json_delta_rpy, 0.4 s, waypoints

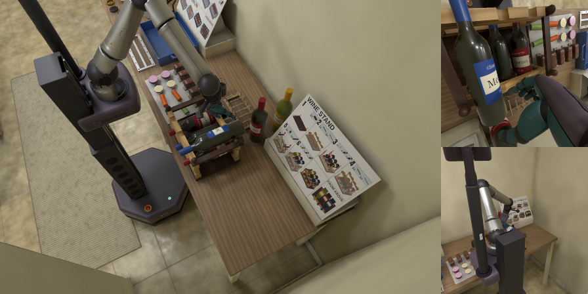R 446 -298 262, 55 -36 -75, -34 73 -59, 76, tips 15 1 124, 21 92 125, 4 93 125, -12 93 122, -28 93 108. Base. Camera 133 -928 1255, 20 44 -87, 90 -44 -2

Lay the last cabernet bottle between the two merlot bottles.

{"arm": {"position": {"x": 75.3, "y": 37.9, "z": -14.1}, "rotation": {"roll": -20.3, "pitch": 16.6, "yaw": 9.7}, "thumb": {"thumb_x": -0.3, "thumb_y": -0.3, "thumb_z": 0.0}, "index": {"index_x": -0.1, "index_y": 0.3, "index_z": 0.2}, "middle": {"middle_x": 0.0, "middle_y": -0.2, "middle_z": 0.0}, "ring": {"ring_x": 0.0, "ring_y": 0.6, "ring_z": 0.0}, "little": {"little_x": -0.2, "little_y": 0.7, "little_z": -0.3}}, "base": {"forward": 0.0, "left": -0.1, "turn_left": 0.0}}
